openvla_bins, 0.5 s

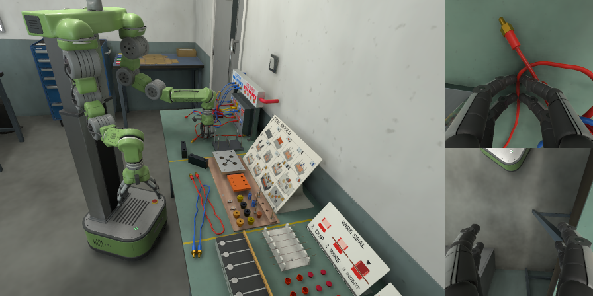R -324 192 994, -6 85 52, 93 -14 33, 126, tips 18 -74 147, 18 74 147, -18 74 147, -18 -74 147. L -95 -70 1515, -6 85 52, -41 -50 76, 3, tips 19 8 148, 18 -11 148, -18 -10 147, -18 8 147. Base. Camera 756, 6 -85 -52

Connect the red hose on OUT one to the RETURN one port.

128 128 128 128 128 128 255 128 128 128 128 128 128 128 128 128 128 128 128 102 135 114 130 101 112 0 128 128 128 128 128 128 128 128 128 128 128 128 128 128 128
